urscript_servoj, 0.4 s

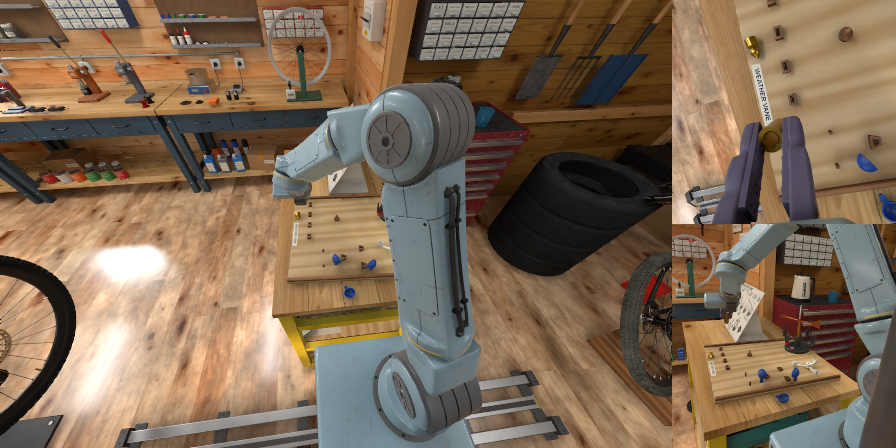R joints -12 25 22 108 -67 39 -110, 568 214 239, 53 -6 -85, -10 -100 0, 14. Torso joints 582. Base. Camera 18 176 709, 67 -8 -74, -11 -99 0
servoj([-0.2128, 0.4361, 0.3833, 1.8922, -1.1612, 0.6775, -1.9154])
rq_move(207)
set_torso([0.582])
set_base([0.000, 0.000, 0.0000])

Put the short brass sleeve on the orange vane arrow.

servoj([-0.1460, 0.4967, 0.3908, 1.6597, -1.0686, 0.8353, -2.1327])
rq_move(255)
